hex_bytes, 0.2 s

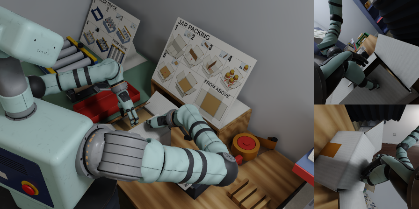R -3 940 913, -12 71 70, -99 0 -16, 3, tips 13 31 105, 17 44 104, 3 49 106. L -113 919 915, 5 100 -6, -63 8 77, 59, tips 12 -2 105, 18 -73 105, 4 -74 105. Base. Camera 1084, 0 68 74, 100 0 0

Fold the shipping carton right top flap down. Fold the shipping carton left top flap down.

83B82B8D7807803813F058008008008008008008047E77F77FF74291279C7FF80272E800800800800800800800800800800800800
